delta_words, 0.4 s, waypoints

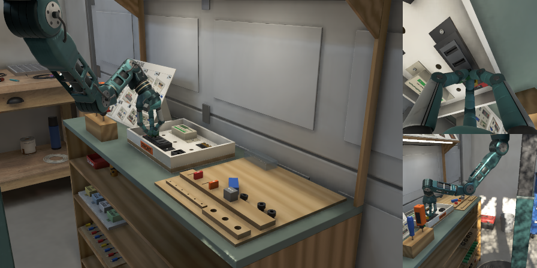R -189 481 1448, 6 100 2, -89 4 46, 3, tips 0 -12 151, 6 4 151, -9 5 151. Base. Camera 1389, 0 32 95, 100 1 0

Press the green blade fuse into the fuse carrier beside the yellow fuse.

R down 14 tipaway 0 open 7t500520488i481491487m525485481 B500500500
